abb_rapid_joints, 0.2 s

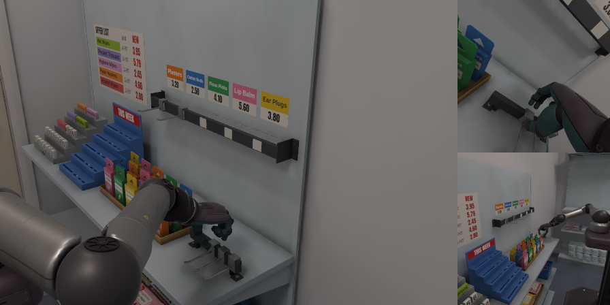R joints 75 89 78 123 -144 52 71, 539 -68 62, 24 0 -97, 97 -1 24, 29, tips 15 25 125, 24 69 126, 6 69 126, -10 40 66, -22 39 59. Torso joints 680. Base. Camera -1 -759 642, 60 71 -37, 77 -64 1
MoveAbsJ [75.0,88.5,77.6,123.1,-144.1,51.5,71.1], vmax, fine, tool0;
g_MoveTo 29.1;
Set_thumb [14.9,24.6,124.6];
Set_index [23.7,68.6,125.7];
Set_middle [6.4,68.9,125.8];
Set_ring [-9.8,40.1,66.1];
Set_little [-21.5,39.1,59.5];
Set_torso [679.8];
Set_base [0.0,0.0,0.0];

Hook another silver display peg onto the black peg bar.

MoveAbsJ [75.0,89.7,76.4,122.8,-145.9,51.3,71.4], vmax, fine, tool0;
g_MoveTo 29.3;
Set_thumb [14.6,23.9,124.6];
Set_index [23.6,68.5,125.9];
Set_ring [-9.9,40.1,65.8];
Set_little [-21.1,38.4,58.7];
